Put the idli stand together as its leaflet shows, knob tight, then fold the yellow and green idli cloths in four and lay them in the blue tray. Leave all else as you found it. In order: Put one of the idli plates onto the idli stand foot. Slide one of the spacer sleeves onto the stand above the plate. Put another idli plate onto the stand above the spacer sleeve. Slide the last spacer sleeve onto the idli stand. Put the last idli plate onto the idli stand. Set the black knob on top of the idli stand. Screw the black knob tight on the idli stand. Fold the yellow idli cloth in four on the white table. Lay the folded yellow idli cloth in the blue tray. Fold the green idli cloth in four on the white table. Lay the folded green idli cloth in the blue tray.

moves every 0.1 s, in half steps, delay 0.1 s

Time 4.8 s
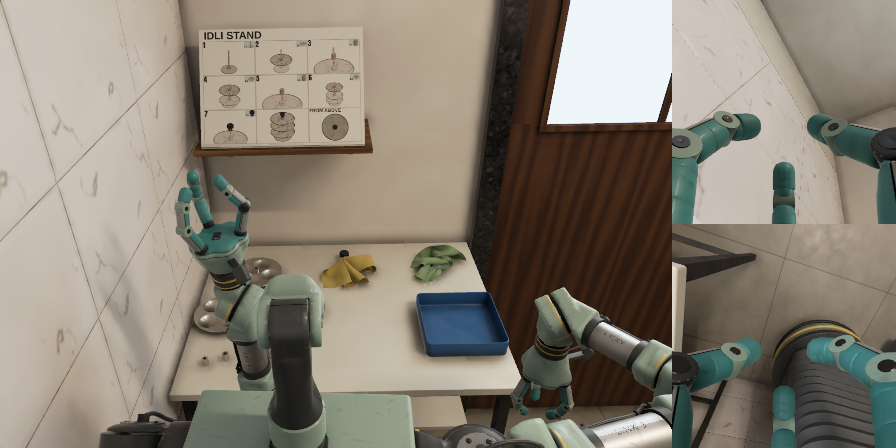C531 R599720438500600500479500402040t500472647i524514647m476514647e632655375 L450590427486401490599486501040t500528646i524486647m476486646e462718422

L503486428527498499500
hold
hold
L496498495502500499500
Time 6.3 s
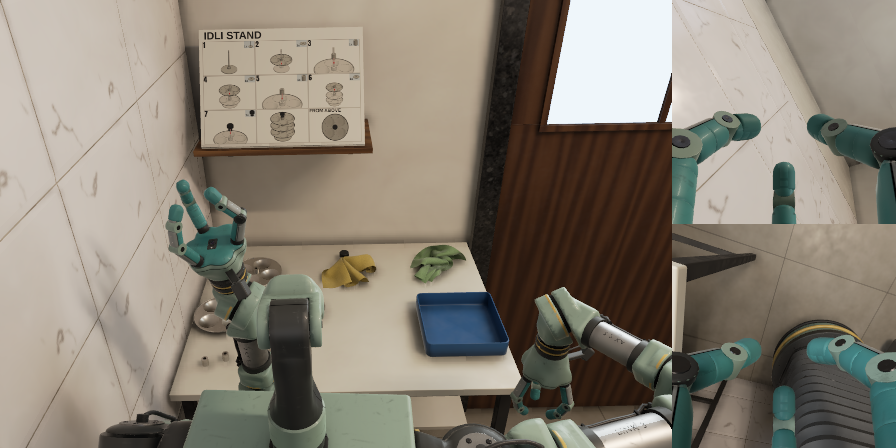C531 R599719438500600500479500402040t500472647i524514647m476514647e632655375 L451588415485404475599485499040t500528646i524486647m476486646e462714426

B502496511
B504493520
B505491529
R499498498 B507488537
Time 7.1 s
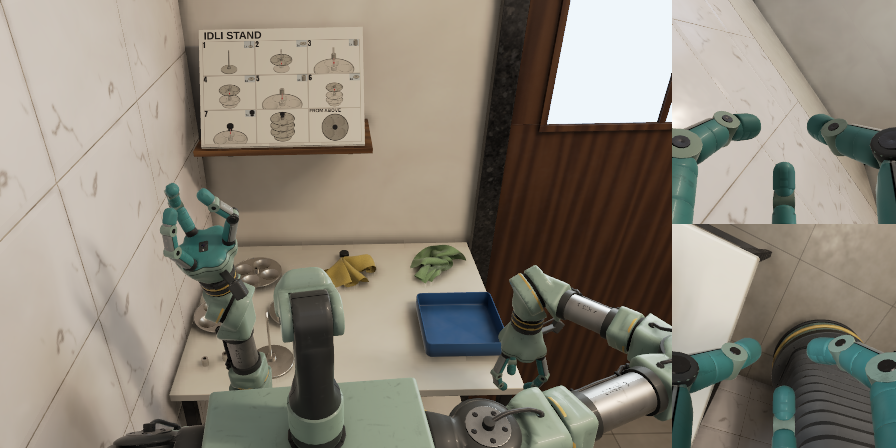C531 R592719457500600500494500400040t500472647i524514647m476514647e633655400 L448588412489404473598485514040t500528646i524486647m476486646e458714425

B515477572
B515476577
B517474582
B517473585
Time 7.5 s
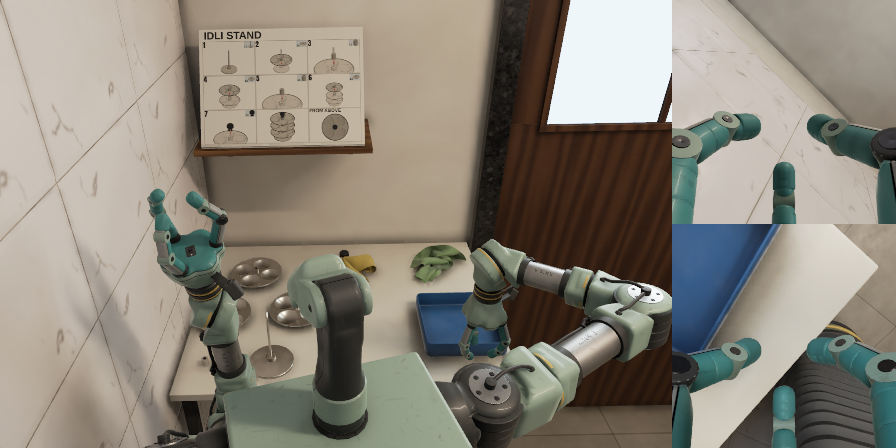C531 R577719481500600500514500401040t500472647i524514647m476514647e629655434 L445588409495404471593485533040t500528646i524486647m476486646e452714423

B518473587
B518473589
R498496497 B518472589
B518472589
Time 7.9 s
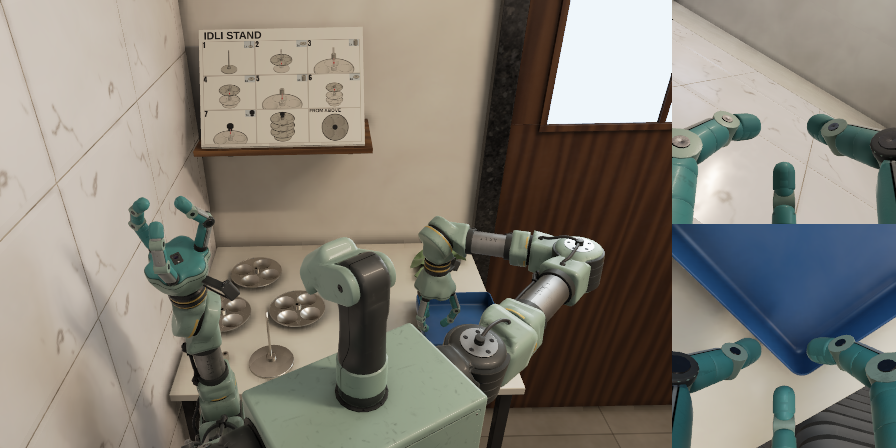C531 R549719508500600500540500408040t500472647i524514647m476514647e610655482 L442588403503404471580485558040t500528646i524486647m476486646e444714418

B518473587
B518474585
B516474581
B515475578
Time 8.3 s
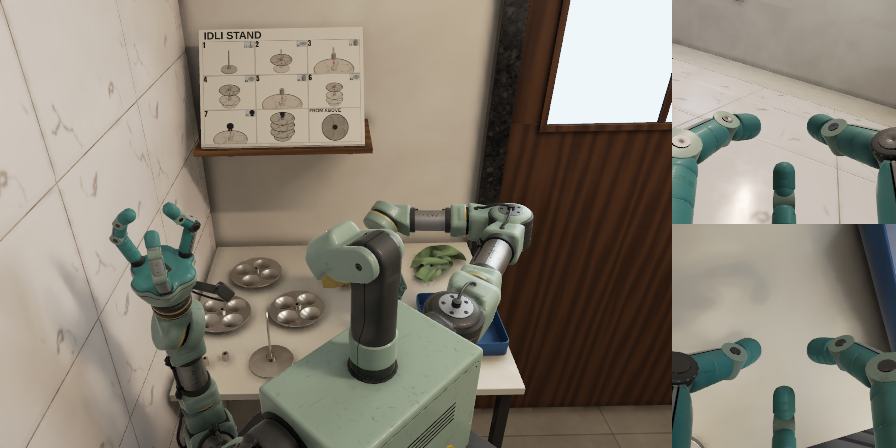C531 R523719524500600500559500419040t500472647i524514647m476514647e591655507 L441588398509404472566485573040t500528646i524486647m476486646e440714414

B514477573
B514479567
B512481560
B511483553
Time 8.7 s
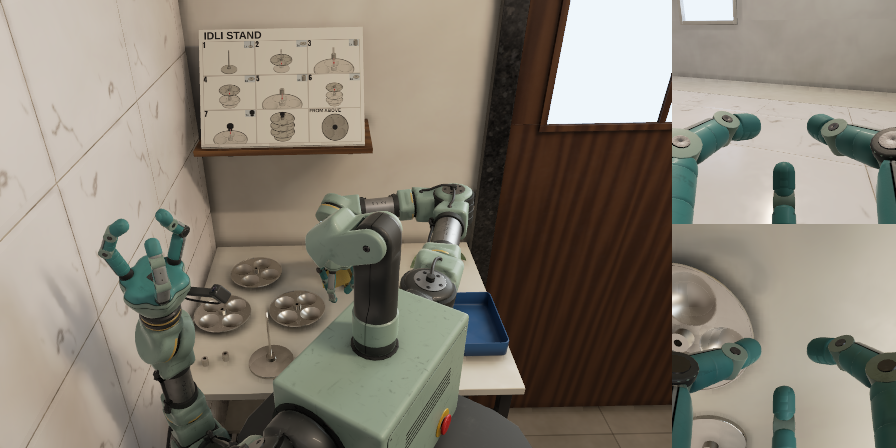C531 R495719533500600500574500433040t500472647i524514647m476514647e566655531 L442588393515404475550485586040t500528646i524486647m476486646e437714408

B509486545
B507488537
B505491529
B504493520
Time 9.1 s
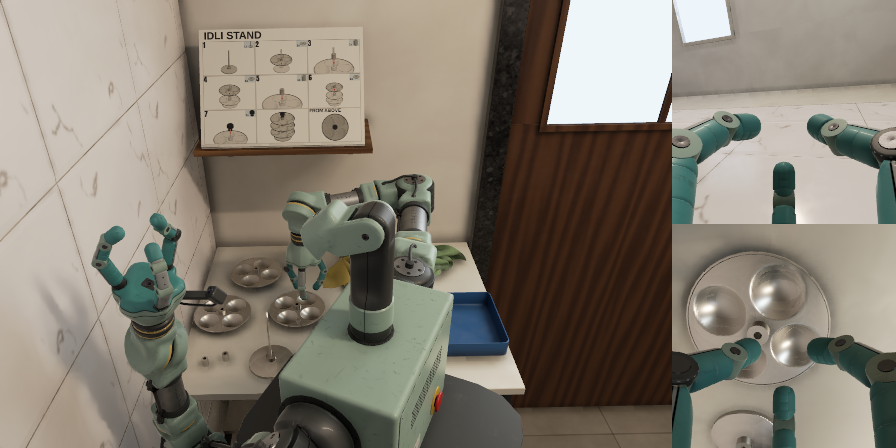C531 R476720536500600500583500444040t500472647i524514647m476514647e547655543 L441588390518404477538485591040t500528646i524486647m476486646e436714405

B502496511
hold
hold
hold
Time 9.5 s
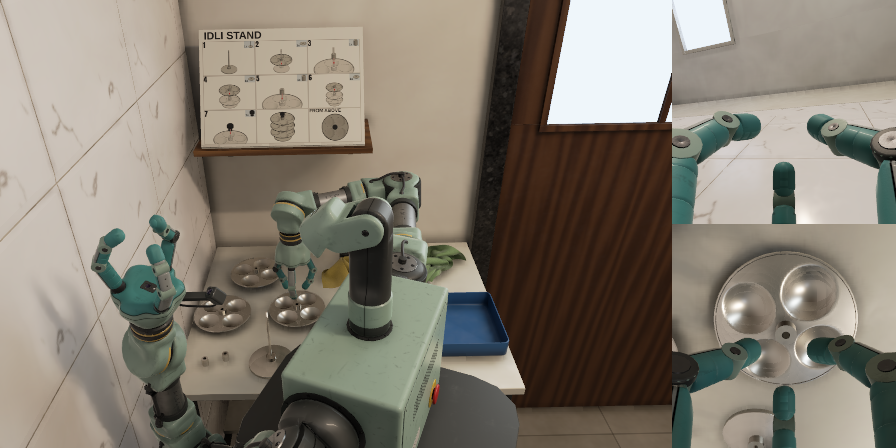C531 R471719536500600500585500447040t500472647i524514647m476514647e541655546 L442588389519404478534485593040t500528646i524486647m476486646e435714403

hold
hold
R503516500t500503500i497498500m503498500
R503534500t500505499i494497498m506497498
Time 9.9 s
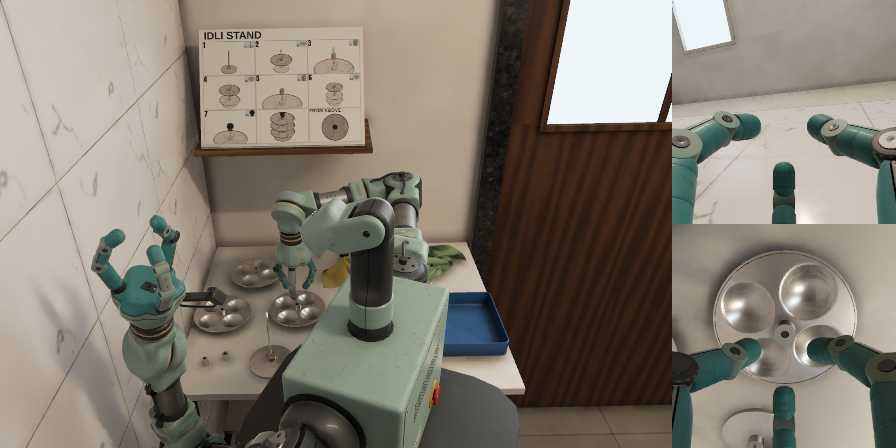C531 R471719536500600500585500447040t500472647i524514647m476514647e541655546 L442588389519404478534485593040t500528646i524486647m476486646e436714404

R504552502t500502500i497499500m502499500
R504558502t500505499i494496498m506496498
R503554500t500499501i501500501m499501501
R502546499m499501501
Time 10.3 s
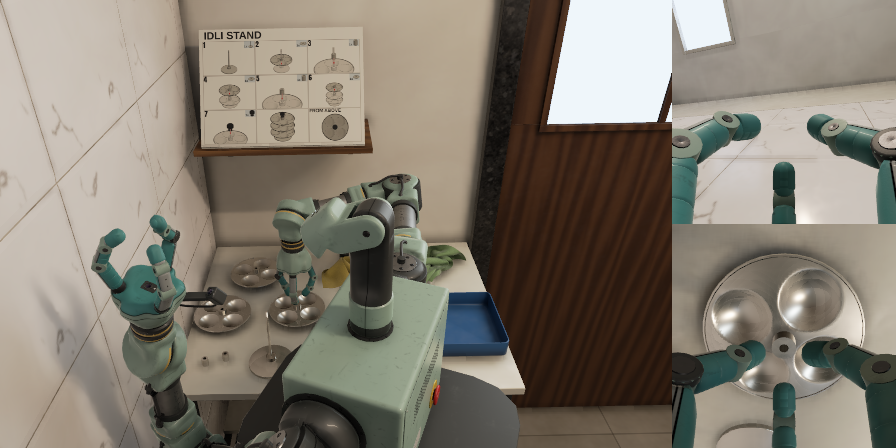C531 R472727537500600500585500447030t500477646i520512646m480512646e541657546 L442588389519404478534485593040t500528646i524486647m476486646e436714404

R500528497
hold
hold
Rm499500500
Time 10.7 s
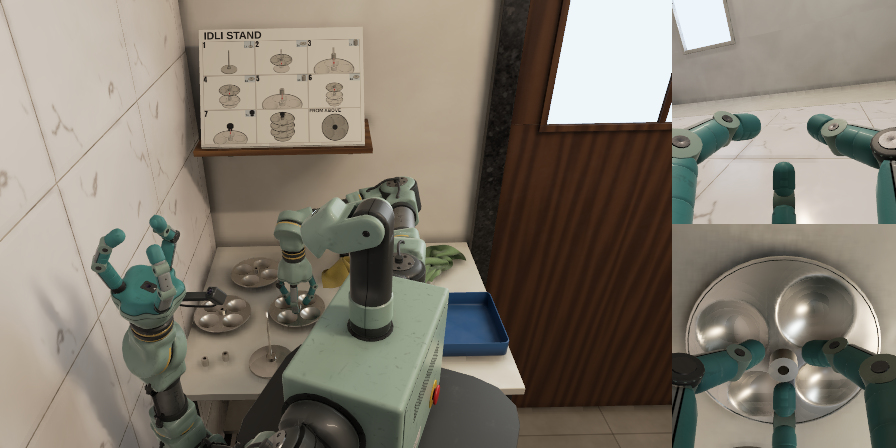C531 R472733537500600500585500447032t500475647i521512646m480512647e540659546 L442588389519404478534485593040t500528646i524486647m476486646e436714404

Rt500506499i496498500m504497500
hold
Rt500506500i496498500
Rt500504500i496498500m505498500
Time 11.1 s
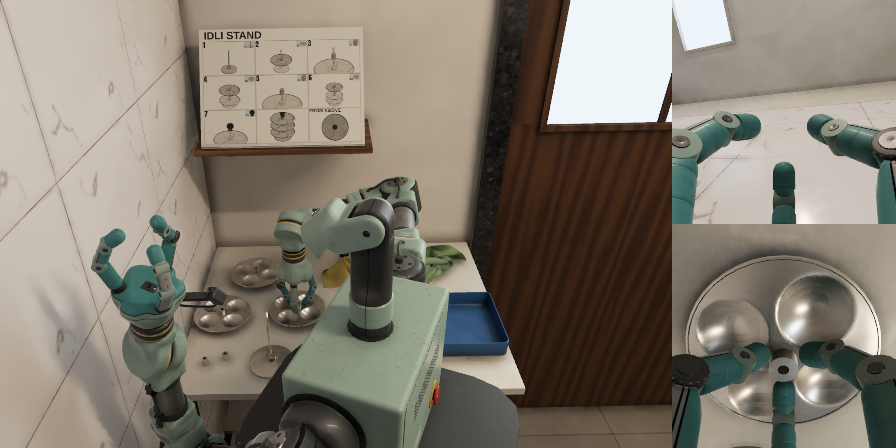C531 R472733537500600500585500447023t500481646i517510647m482510647e540659546 L442588389519404478534485593040t500528646i524486647m476486646e436714404

Rt500504500i496498500m505498500 L502498496
Rt500501500i498499500m502499500
Rt500506497i493496496m508496496
Rt500513494i485491491m515492491
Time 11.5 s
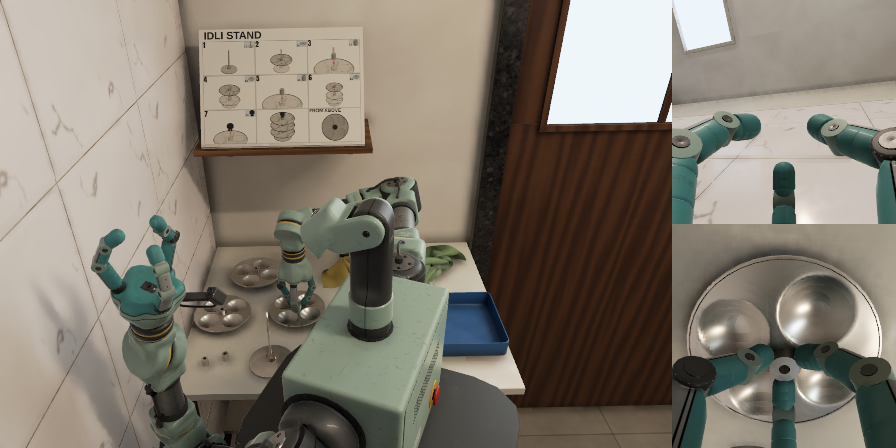C531 R472733537500600500585500447018t500483647i515509646m485508647e540659546 L442588389519404478534485593040t500528646i524486647m476486646e436714404

Rt500517491i480488487m520489487
Rt500513493i484491490m516491490
Rt500510495i488493493m512492493
hold
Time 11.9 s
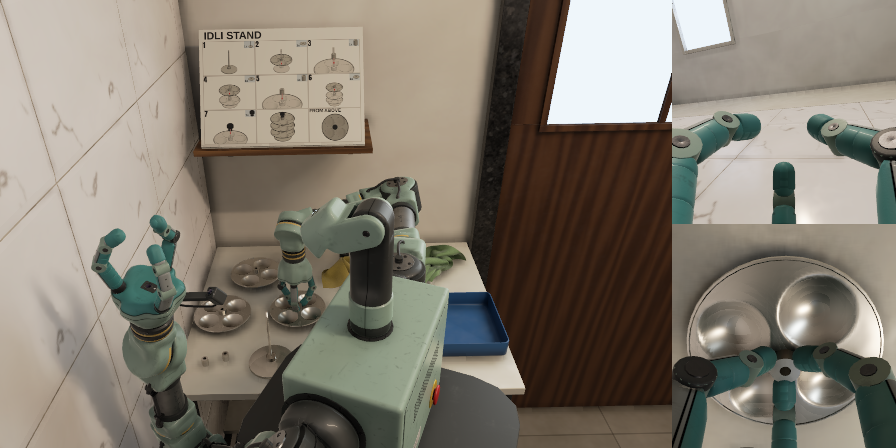C531 R472733537500600500585500447015t500485646i514508645m486508646e540659546 L442588389519404478534485593040t500528646i524486647m476486646e436714404

hold
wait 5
R498468494500502500500
R492444486500506500500
R471426462500518500500
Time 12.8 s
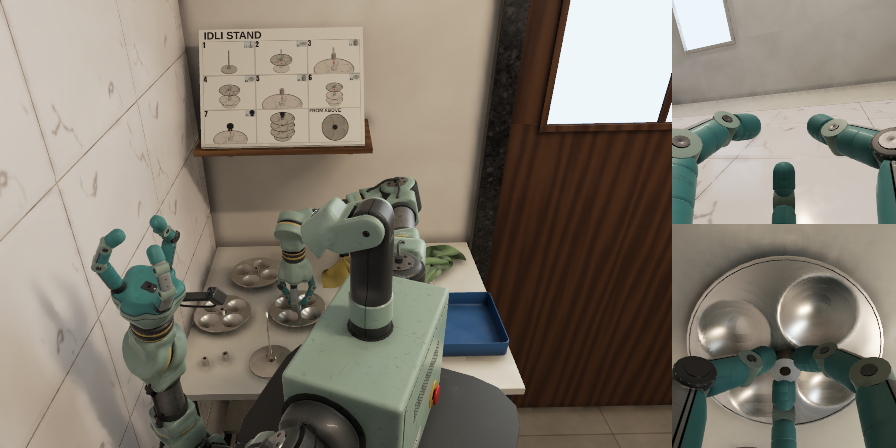C531 R472733537500600500585500447015t500485646i514508645m486508646e540659546 L442588389519404478534485593040t500528646i524486647m476486646e436714404

R450430438500532500500
R432430424500542500500t500512494i485491491m515492491
R424430424502548499500t500513493i483490490m517491490
R423422433502550499500t500515492i482489488m519490488e398468495
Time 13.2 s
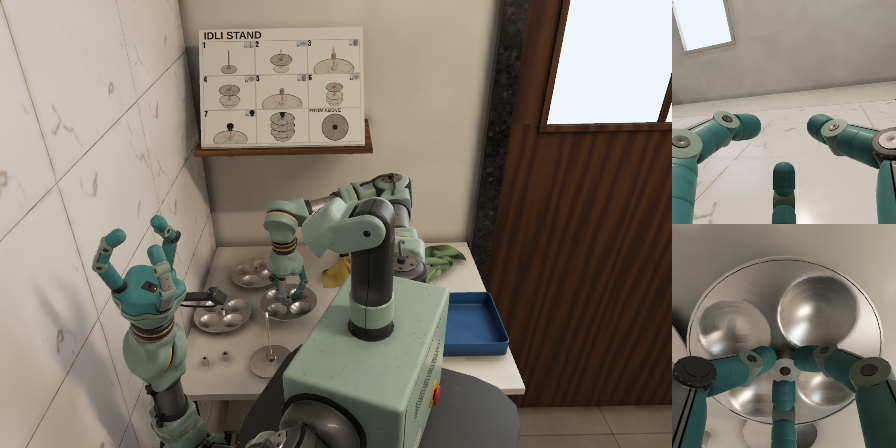C531 R465721529499600500576500435015t500485646i514508645m486508646e533656547 L442588389519404478534485593040t500528646i524486647m476486646e436714404

R424416440500550500500
R423412446500548500500
R423410446500548500500
R421410447500548500500
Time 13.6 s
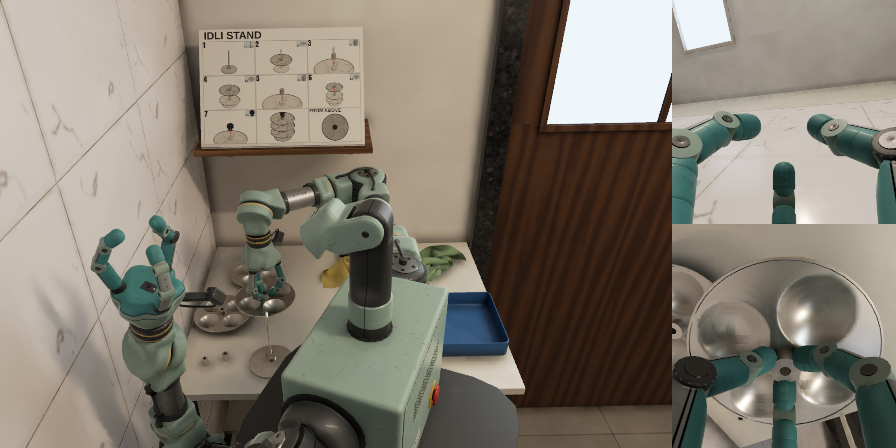C531 R452709519500600500555500416015t500485645i514508645m487508645e517651546 L442588389519404478534485593040t500528646i524486647m476486646e435714404

R424414447500548500500
R435426454500540500500
R449442463500532500500
R470464477
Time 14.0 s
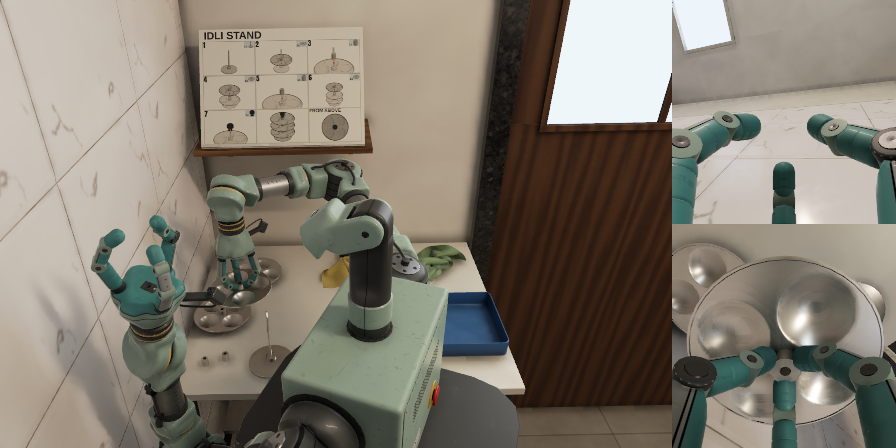C531 R439695511500600500530500405015t500485645i514508645m487508645e502644541 L442588389519404478534485593040t500528646i524486647m476486646e435714404

hold
Ri481490489m518489489
hold
R500496497
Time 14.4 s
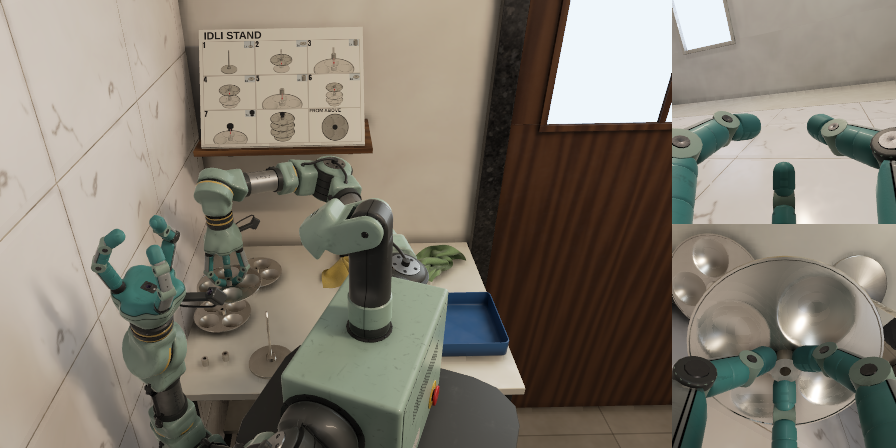C531 R435691508500600500522500403015t500485645i514508645m486508645e497642539 L442588389519404478534485593040t500528646i524486647m476486646e435714404

hold
hold
R523498480
R545498463
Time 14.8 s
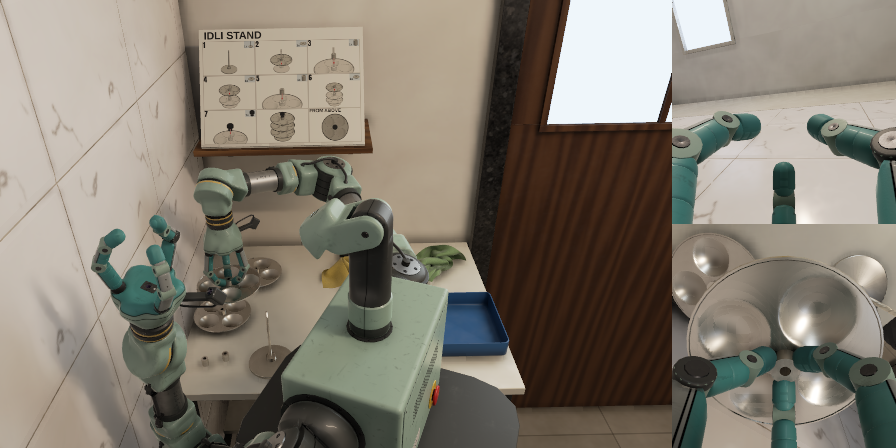C531 R435691508500600500523500403015t500485645i513508645m486508645e497642539 L442588389519404478534485593040t500528646i524486647m476486646e435714404

R572500443
R586498434
R591500428
R589500429
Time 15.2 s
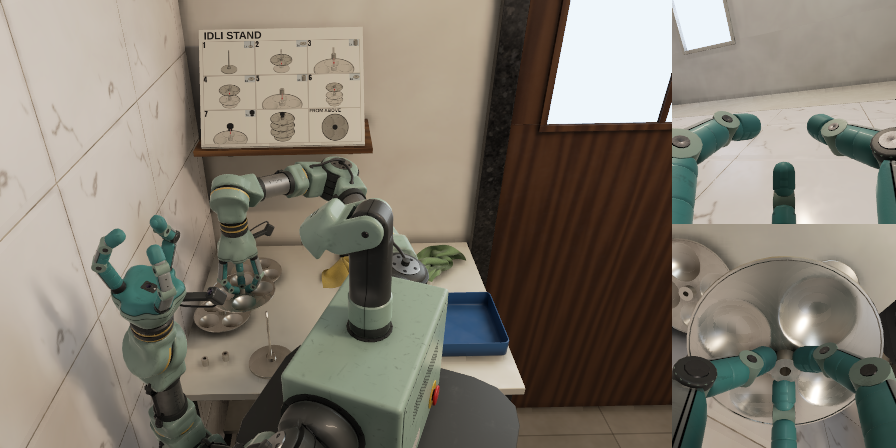C531 R446691500500600500523500403015t500485645i513508645m486508645e501643541 L442588389519404478534485593040t500528646i524486647m476486646e435714404

R573508441
R551514458
R529522475
R513526487
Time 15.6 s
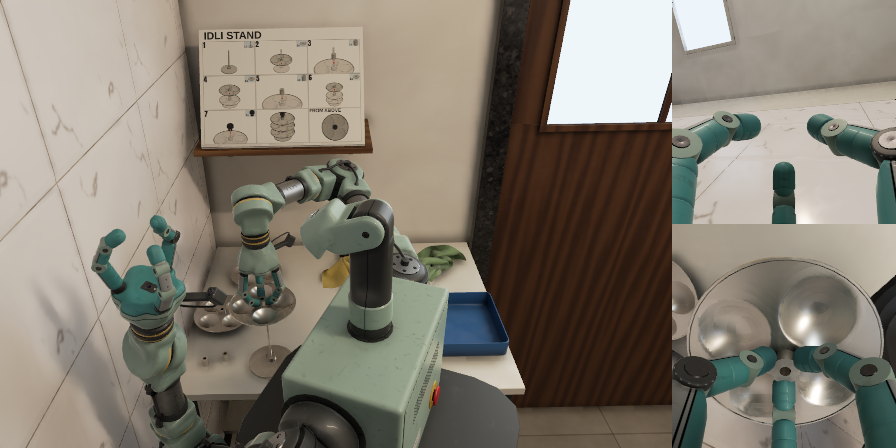C531 R458693491500600500523500403015t500485645i513508645m486508645e504645542 L442588389519404478534485593040t500528646i524486647m476486646e435714404

R506528495
R503524498
R502516499
R500506497
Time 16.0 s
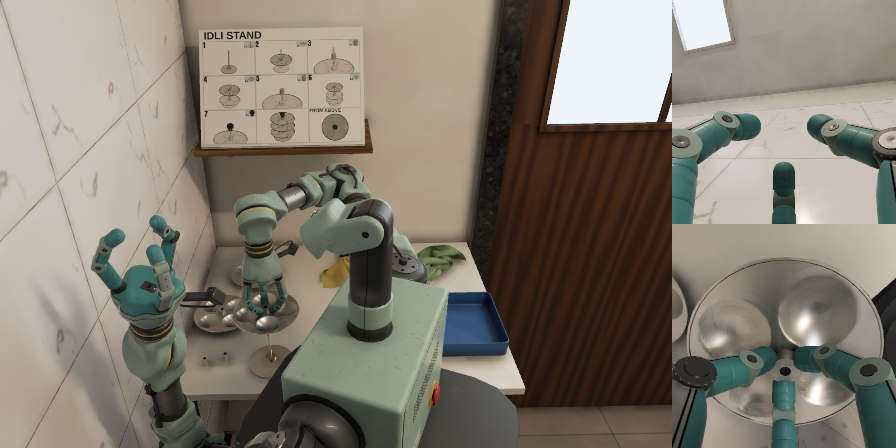C531 R459698490500600500523500403015t500485645i513508645m486508645e504648542 L442588389519404478534485593040t500528646i524486647m476486646e435714404

hold
hold
R500516497
R500534497
R503552498i482488488
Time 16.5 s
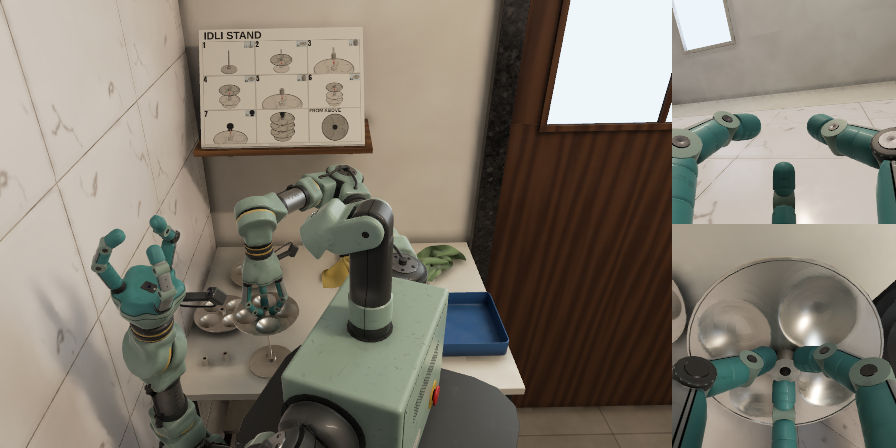C531 R458699490500600500523500403015t500485645i513508645m486508645e504649543 L442588389519404478534485593040t500528646i524486647m476486646e435714404

R503556498
R502560496
R500560497
R500560497
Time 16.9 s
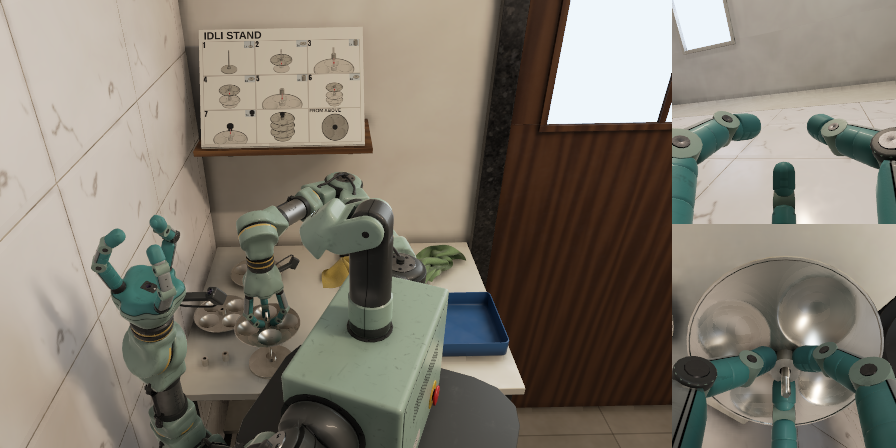C531 R459708490500600500523500403015t500485646i514508645m486508645e504654543 L442588389519404478534485593040t500528646i524486647m476486646e435714404

R500560497e499530498
R502556499
R503548498t500511494i486492492m514492492
R502530499t500504499i495497498m505497498
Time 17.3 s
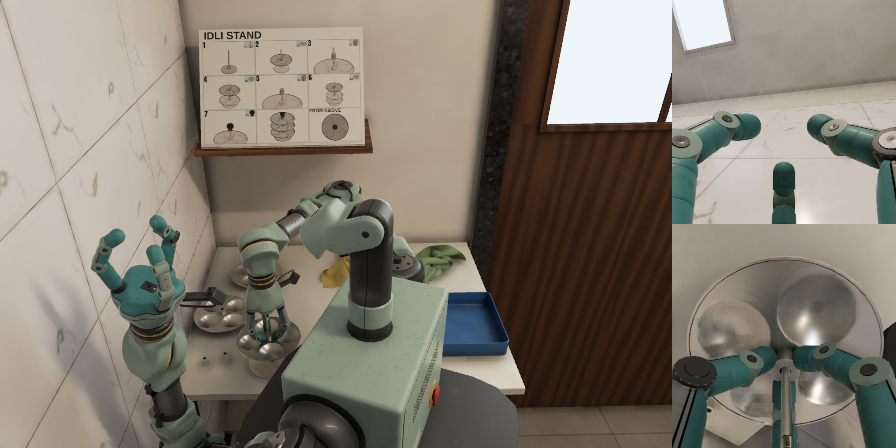C531 R458719490500600500523500403015t500485646i514508645m486508645e504660543 L442588389519404478534485593040t500528646i524486647m476486646e436714404

Rt500499500i501500500m499500500
Rt500498500i502501500m498501500
Rt500497499i502501499m498502499
Rt500496500i503502500m497502500
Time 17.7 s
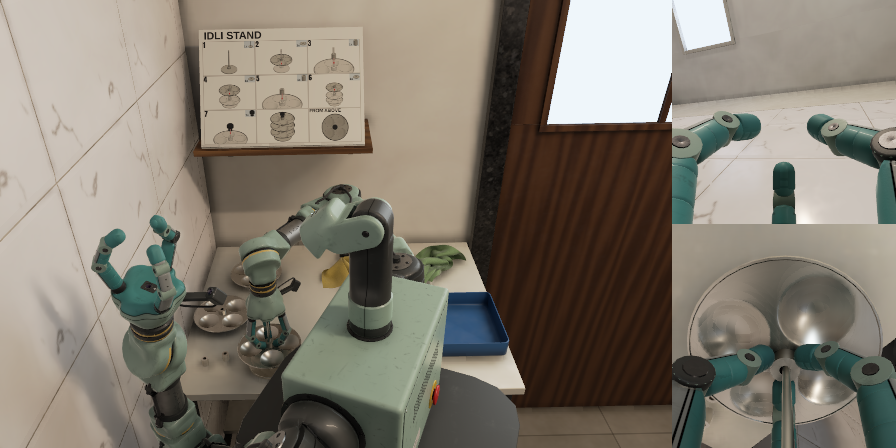C531 R458723490500600500523500403020t500482646i516509646m484509646e504662543 L442588389519404478534485593040t500528646i524486647m476486646e436714404

Rt500494500i505503500m495503500
Rt500495501i504503501m495502501
Ri503502501
Rm498501501
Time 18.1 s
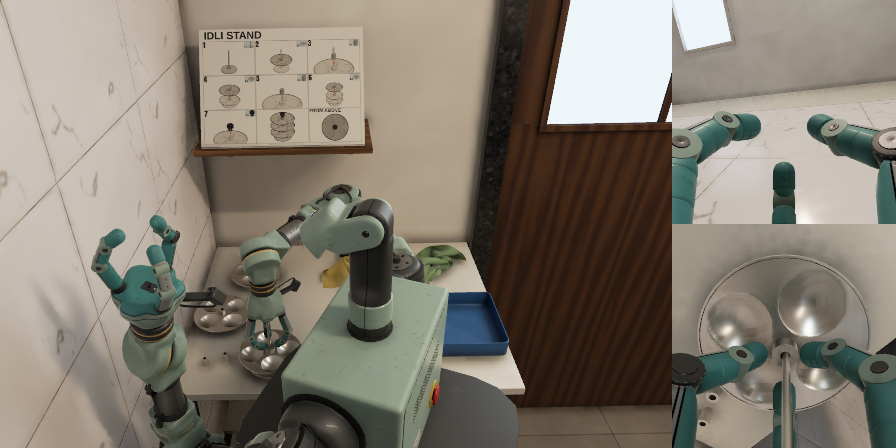C531 R459723490500600500523500403030t500477646i520511646m480511646e504662543 L442588389519404478534485593040t500528646i524486647m476486646e436714404

Rt500499500
hold
Ri501500500
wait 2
R500470497
R500442497
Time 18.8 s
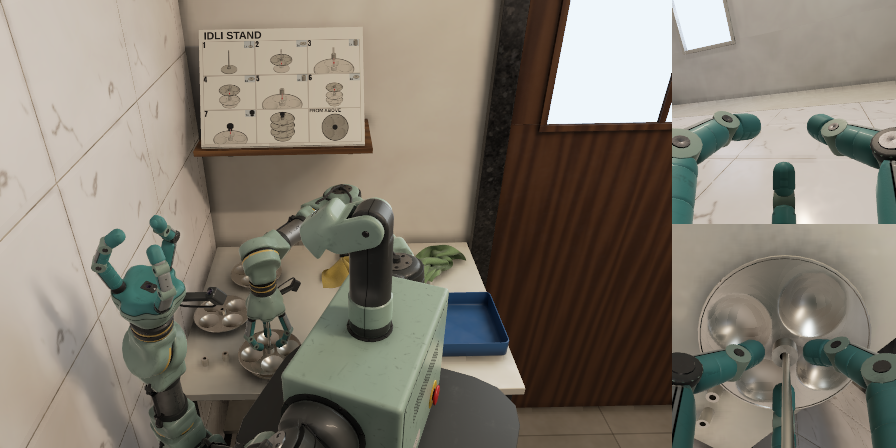C531 R459723490500600500523500403033t500475646i522512646m478512647e504662543 L442588389519404478534485593040t500528646i524486647m476486646e436714404

R500404497
R502382496
R499366496
R490370497500498500500
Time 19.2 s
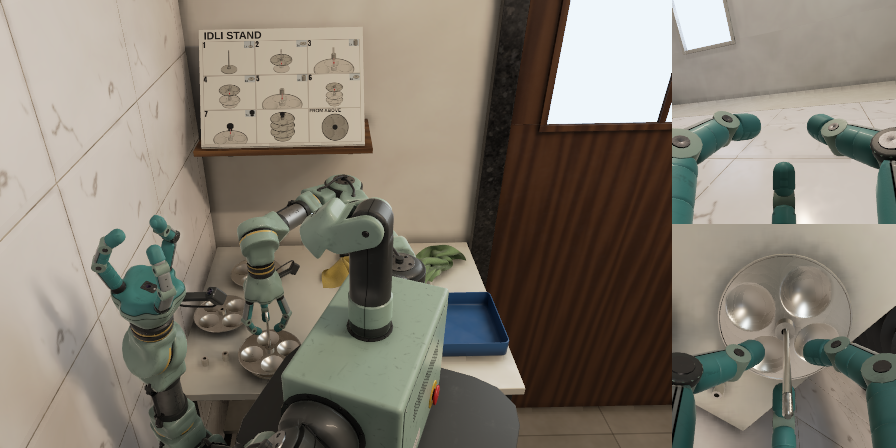C531 R458705490500600500523500403033t500475646i522512646m478512647e504652543 L442588389519404478534485593040t500528646i524486647m476486646e436714404

R454404500500492500500
R418452502500484500500
R395506495502476499500
R393546489502472499500
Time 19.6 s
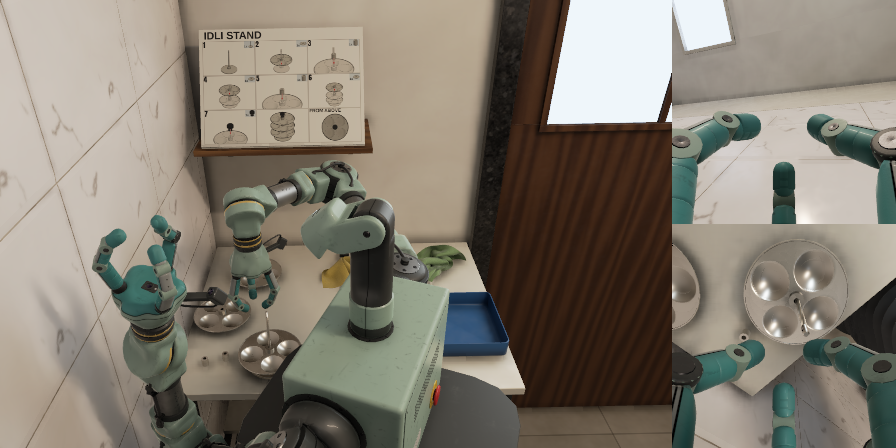C531 R450694491500600500528500404033t500475646i522512646m478512647e500645541 L442588389519404478534485593040t500528646i524486647m476486646e436714404

R416580492502472499500
R438606502501472502500
R457620513500474503500
R465622517500474503500
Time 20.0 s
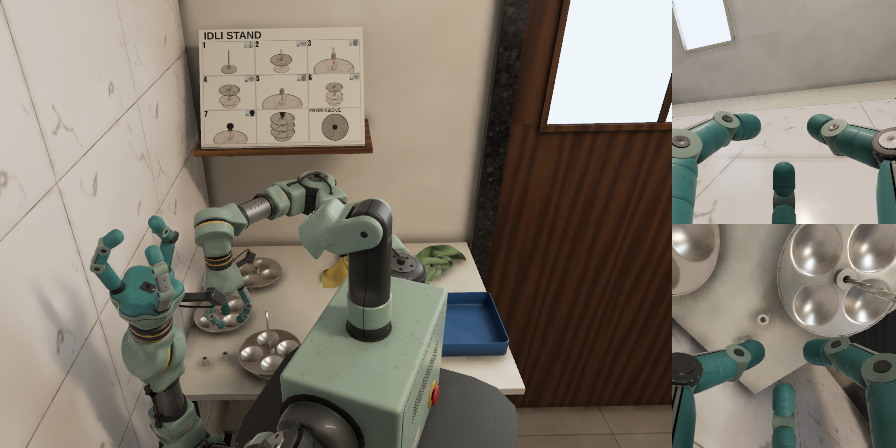C531 R436707490501600500543500410033t500475646i522512646m478512647e489650537 L442588389519404478534485593040t500528646i524486647m476486646e436714404

R473604513501478502500
R477582510501484502500
R485548504501490502500
hold
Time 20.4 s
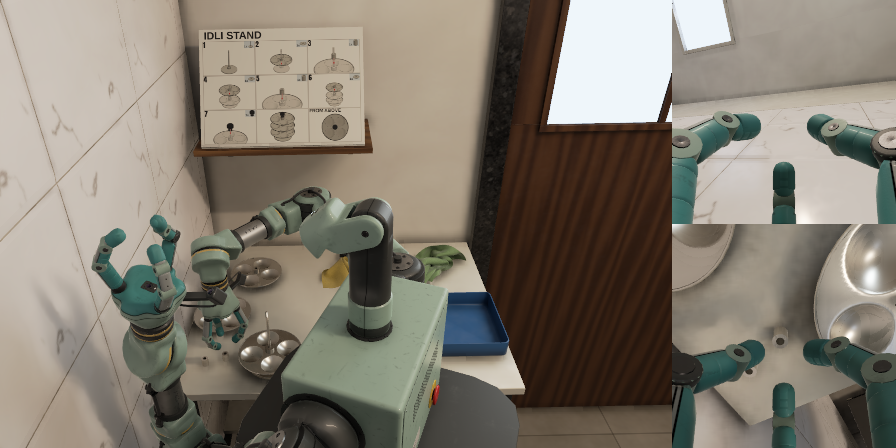C531 R431725493501600500554500416033t500475646i522512646m478512647e486661536 L442588389519404478534485593040t500528646i524486647m476486646e436714404

hold
hold
hold
hold
R500498497500492500500t500501500i498499500m502499500
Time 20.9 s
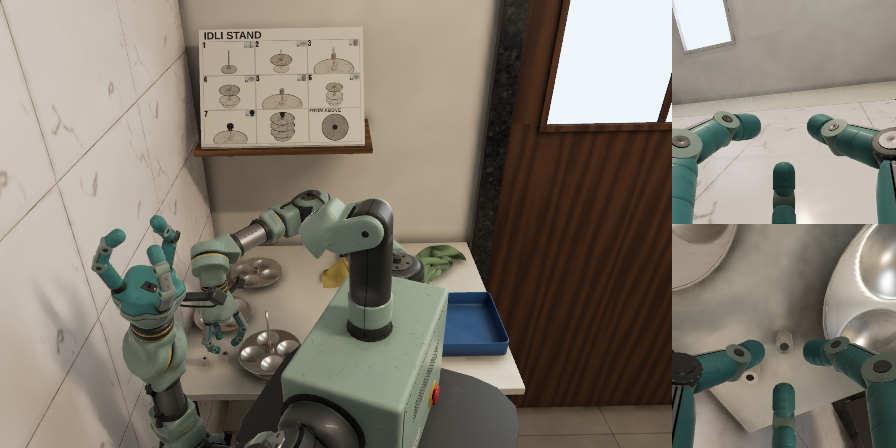C531 R431726493500600500555500416033t500475646i522512646m478512647e486661536 L442588389519404478534485593040t500528646i524486647m476486646e436714404

R500500497500484500500t500505498i493496497m507496497
R502502496500472500500t500501499i498499499m502499499
R503502498500464500500t500505498i494497497m507496497
R503504498500458500500t500500502i501501502m499501502
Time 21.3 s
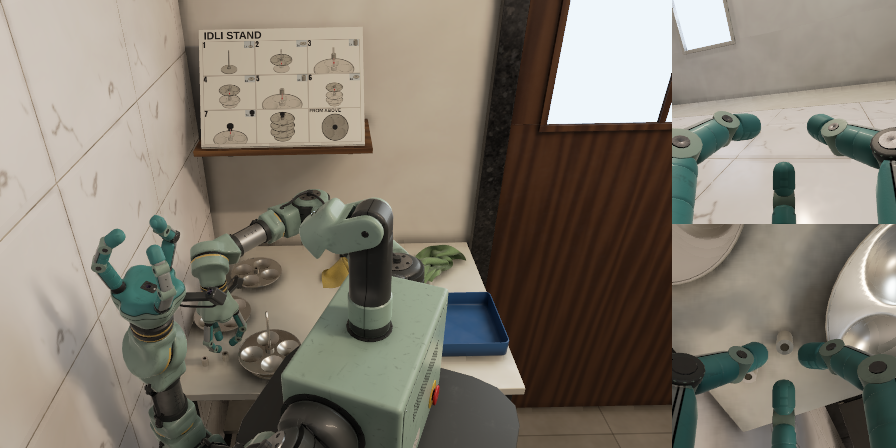C531 R431726493500600500563500422026t500478645i518510645m482510645e486661535 L442588389519404478534485593040t500528646i524486647m476486646e436714404

R502504499500456500500t500501500i498499500m502499499
R500504497500454500500t500499501i502501502m497502502
R500504497500454500500
R500504497500456500500
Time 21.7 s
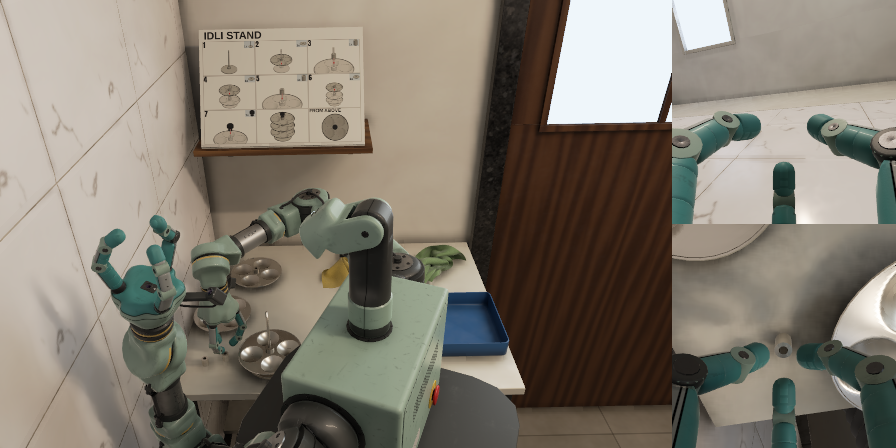C531 R431727493500600500578500438023t500479646i517510646m484509645e486660535 L442588389519404478534485593040t500528646i524486647m476486646e436714404

R502504496500456500500e497486500
R502504496500456500500
R502504496500456500500
R500512497500460500500
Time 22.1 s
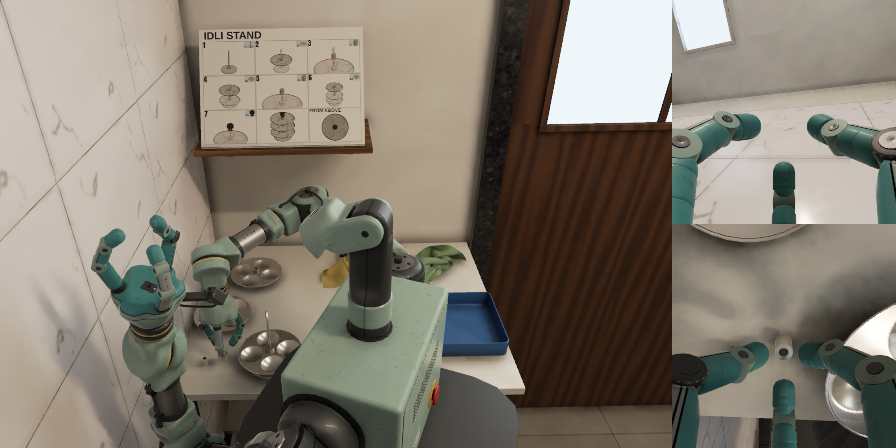C531 R431729493500600500593500463026t500479646i518510646m482511647e485658535 L442588389519404478534485593040t500528646i524486647m476486646e436714404

R502522499500466500500
R502534499
R503538498501490502500
R503528498
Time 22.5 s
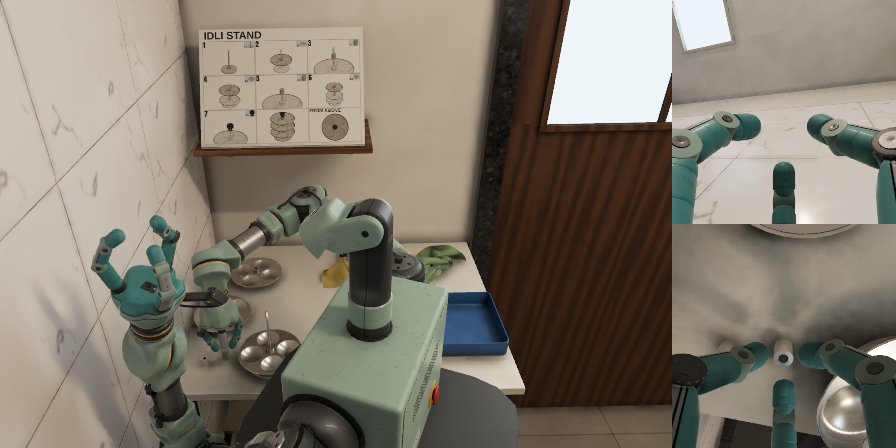C531 R431732493500600500598500479026t500479646i518510646m482511647e485659535 L442588389519404478534485593040t500528646i524486647m476486646e436714404

R500514497
R500502497500500500500
hold
hold
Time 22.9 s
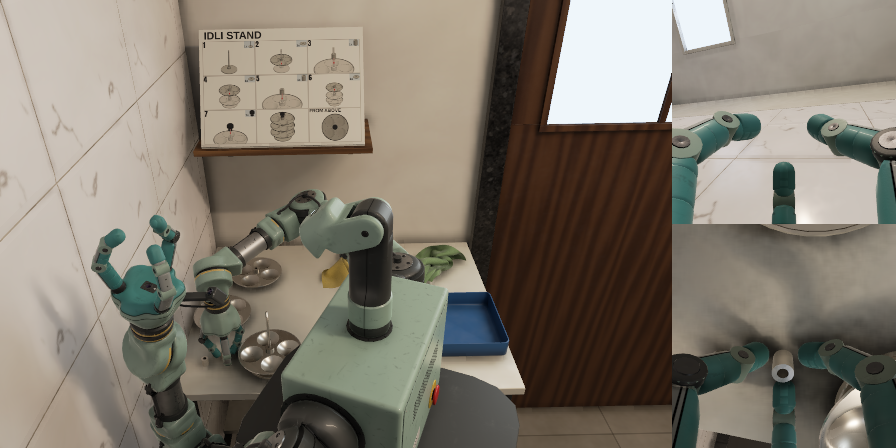C531 R431736493500600500598500481026t500479646i518510646m482511647e485661535 L442588389519404478534485593040t500528646i524486647m476486646e436714404

Rt500503500i497498500m504498500
Rt500504500i496498500m505497500
Rt500504500i496498500
Rt500504501i496498500m505497500
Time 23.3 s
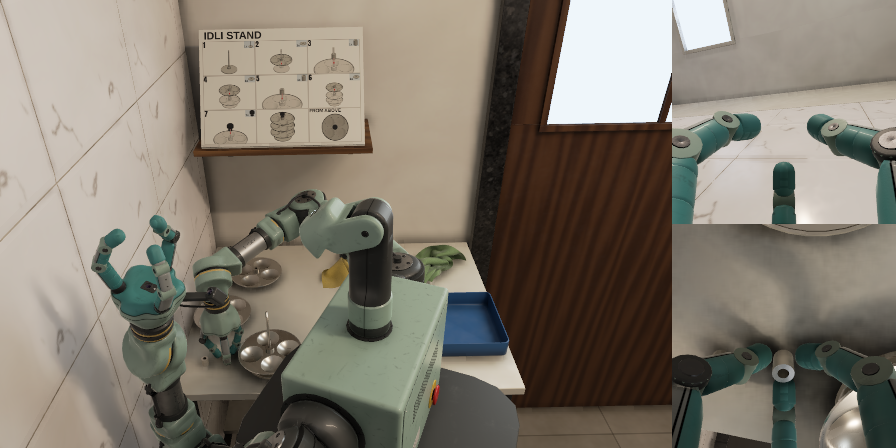C531 R431736493500600500598500481018t500482646i515509647m485508647e485661535 L442588389519404478534485593040t500528646i524486647m476486646e436714404

Rt500504501i496498500
Rt500501500i498499499m502499499
Rt500505497i492496496m508495496
Rt500507496i490494495m511494494
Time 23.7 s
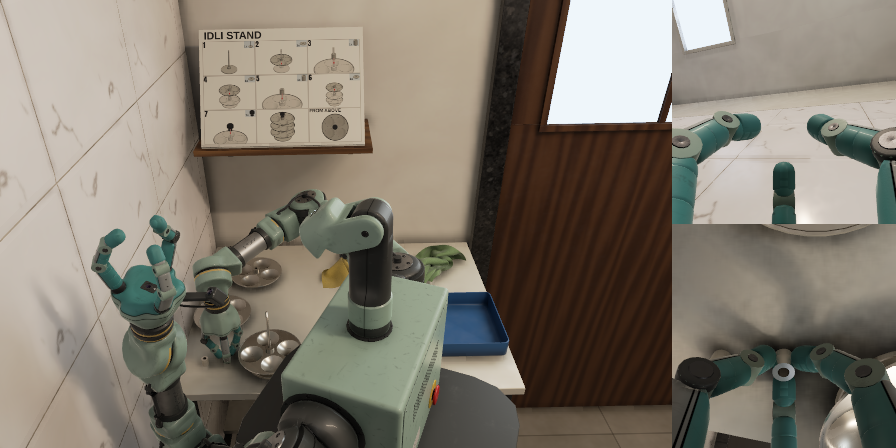C531 R431736493500600500598500481013t500484647i512507646m488507647e485661535 L442588389519404478534485593040t500528646i524486647m476486646e436714404

hold
Rt500508496i490494494m511494494
hold
hold
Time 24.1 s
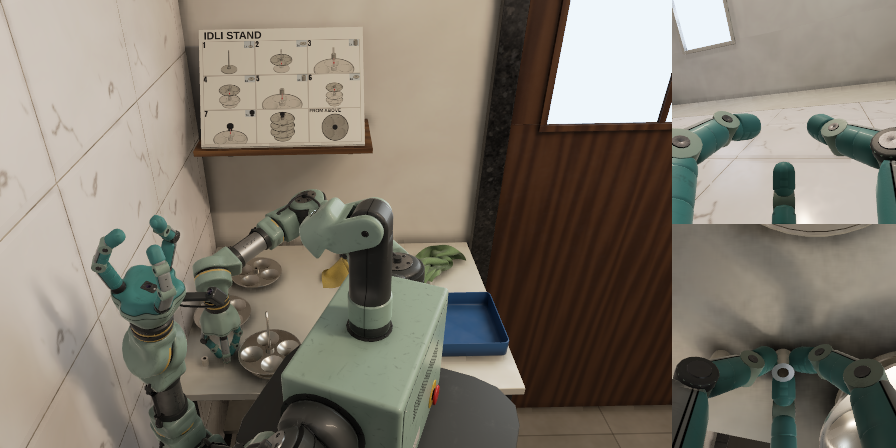C531 R431736493500600500598500481010t500486646i511507646m489506646e485661535 L442588389519404478534485593040t500528646i524486647m476486646e436714404

Rt500508496i489493494
Rt500509496m512493493
Ri488493493m513493492
Rt500510495i488492493
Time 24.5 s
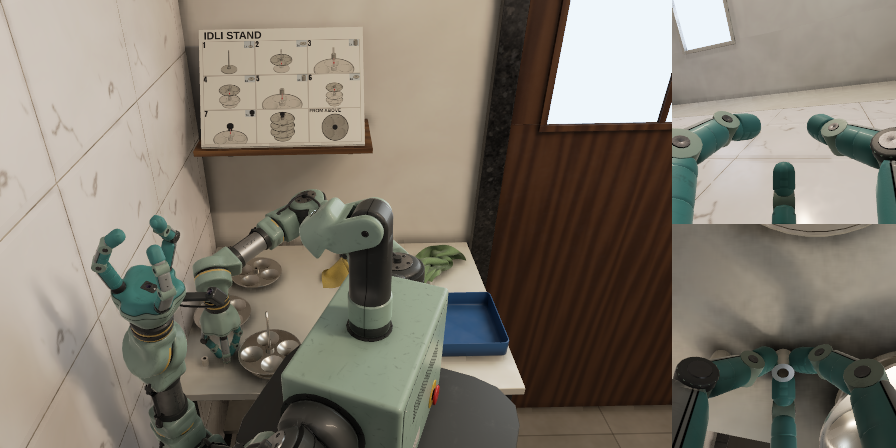C531 R431736493500600500598500481010t500486646i511506646m489506646e485661535 L442588389519404478534485593040t500528646i524486647m476486646e436714404

hold
hold
R503474498t500511495i486492492m513493492
R504448495m514493492
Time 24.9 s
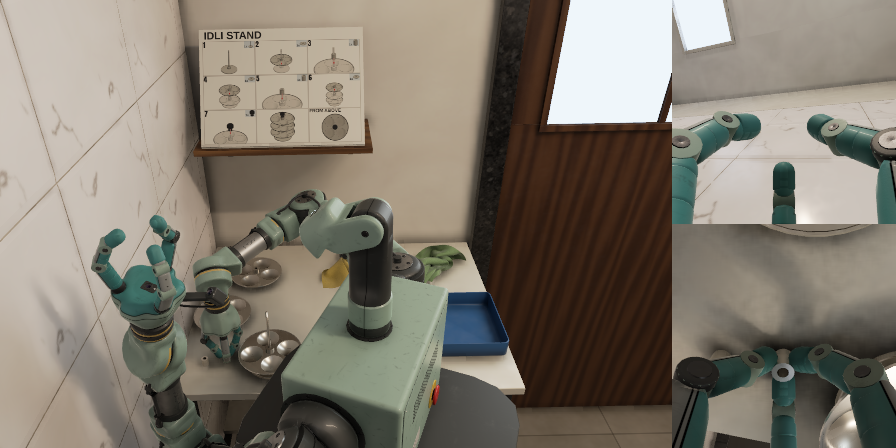C531 R431736493500600500598500481010t500486646i511506646m490506646e485661535 L442588389519404478534485593040t500528646i524486647m476486646e436714404

R510414490i486491491
R519394483t500511494m514492491
R526382478
R531378474
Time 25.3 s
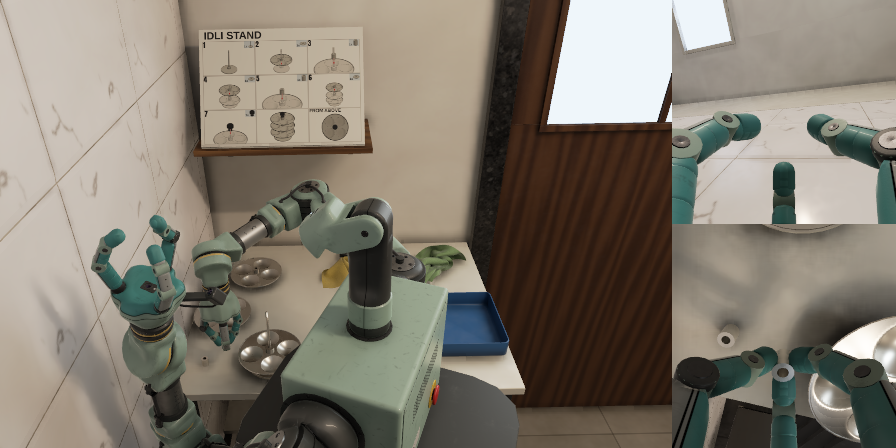C531 R432723491500600500598500481010t500486646i511506646m490506646e486655536 L442588389519404478534485593040t500528646i524486647m476486646e436714404

R532378473
R537380472i485491491
R549388475
R567400482
